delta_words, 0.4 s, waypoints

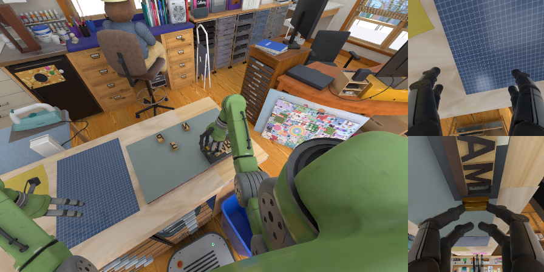R 11 610 407, -41 89 -21, 48 1 -88, 35, tips 18 -26 146, 18 26 147, -18 11 143, -18 -12 143. L -522 600 119, -1 100 1, 96 1 27, 126, tips 18 74 147, 18 -74 147, -18 -74 147, -18 74 147. Base. Head -26 51. Camera 696, 0 78 62, 100 0 0

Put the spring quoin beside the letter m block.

R right 16 down 3 near 4 ccw 3 close 15t500509498i500486496m500500500 L right 0 B500500500
